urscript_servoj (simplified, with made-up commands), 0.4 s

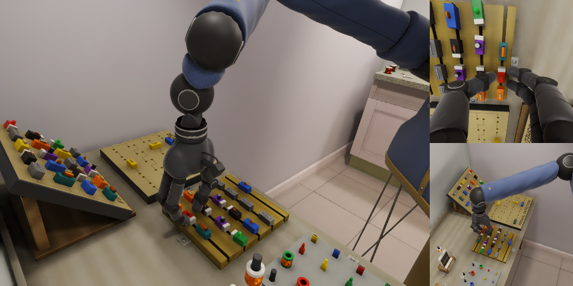R joints 111 1 -111 90 -70 21 132, 735 185 836, 0 0 -100, 69 72 0, 21, tips 0 -22 177, 15 21 178, -15 21 178. Torso joints 524. Base. Camera 666 664 1261, 4 -88 -47, -99 -8 7
servoj([1.9347, 0.0165, -1.9346, 1.5694, -1.2197, 0.3587, 2.3102])
rq_move(220)
set_thumb([0.000, -0.022, 0.177])
set_index([0.015, 0.021, 0.178])
set_middle([-0.015, 0.021, 0.178])
set_torso([0.524])
set_base([0.000, 0.000, 0.0000])

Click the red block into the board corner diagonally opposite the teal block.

servoj([1.9246, 0.0173, -1.9374, 1.5721, -1.2148, 0.3453, 2.3128])
set_thumb([0.000, -0.023, 0.177])
set_index([0.015, 0.021, 0.179])
set_base([0.000, 0.000, 0.0001])
